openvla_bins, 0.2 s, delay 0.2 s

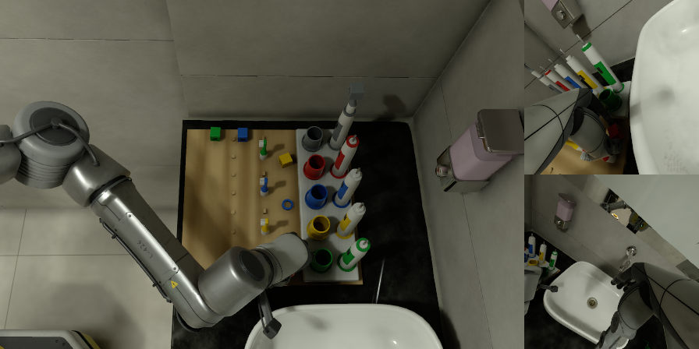R -28 278 466, -5 39 92, 100 2 4, 104, tips 9 -10 133, 25 112 135, 7 113 135, -11 113 131. L 46 183 898, -5 39 92, -79 55 -28, 15, tips 15 -29 134, 16 -73 136, 6 -46 80, -11 -44 72. Camera 926, 5 -39 -92

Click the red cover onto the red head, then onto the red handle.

128 128 128 128 128 128 255 128 128 128 128 128 128 128 128 128 128 128 128 128 128 128 128 128 128 24 129 125 128 128 131 128 128 128 128 128 128 128
